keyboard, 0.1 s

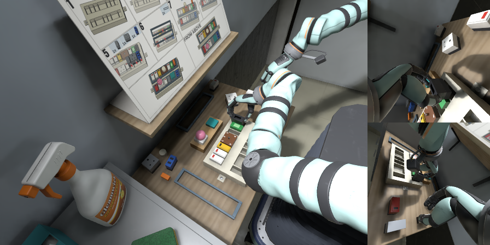R 261 548 568, 0 100 0, -98 0 -19, 22, tips 13 22 104, 18 57 106, 3 57 106. L 122 593 463, -24 94 -24, 79 4 -62, 38, tips 14 -14 104, 18 -66 105, 4 -64 106. Base. Camera 671, -11 79 61, 99 14 0

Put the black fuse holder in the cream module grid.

L> f1 k1 x15
